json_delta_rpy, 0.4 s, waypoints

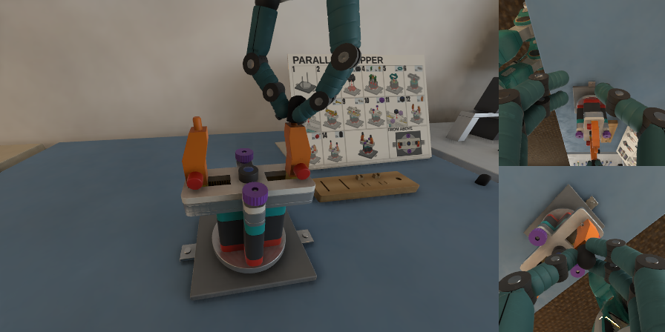R 376 -90 210, -5 -3 -100, -65 -76 6, 6, tips 0 -11 145, 12 12 145, -12 12 146. L 342 253 224, 0 -31 -95, 100 -7 2, 26, tips 0 22 145, 12 -21 146, -12 -21 146. Base. Head -9 30. Camera 196 -14 249, 85 -14 -51, -16 -99 0

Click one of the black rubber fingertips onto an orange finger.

{"right": {"position": {"x": -0.3, "y": -0.9, "z": -8.4}, "rotation": {"roll": -0.1, "pitch": 0.1, "yaw": 0.0}, "grip": 0.00, "thumb": {"thumb_x": 0.0, "thumb_y": 15.0, "thumb_z": -7.0}, "index": {"index_x": 0.0, "index_y": -10.1, "index_z": -3.1}, "middle": {"middle_x": 0.0, "middle_y": -13.2, "middle_z": -5.1}}, "left": {"position": {"x": 0.3, "y": -0.3, "z": 0.2}, "thumb": {"thumb_x": 0.0, "thumb_y": -0.3, "thumb_z": 0.0}, "index": {"index_x": 0.0, "index_y": -0.1, "index_z": -0.1}, "middle": {"middle_x": 0.0, "middle_y": -0.1, "middle_z": -0.1}}, "base": {"forward": 0.0, "left": 0.1, "turn_left": 0.0}, "head": {"pan": 0.1, "tilt": 0.0}}
